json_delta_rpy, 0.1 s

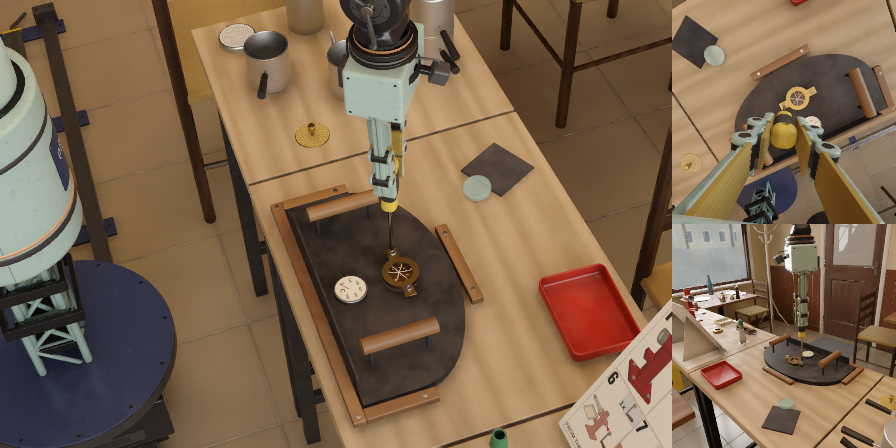R 616 -467 218, 0 0 -100, -57 -82 0, 31. Camera 283 -1513 1411, 15 63 -76, 95 -30 -6

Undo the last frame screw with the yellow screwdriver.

{"arm": {"rotation": {"roll": 0.0, "pitch": 0.0, "yaw": -8.6}, "grip": 0.11}}
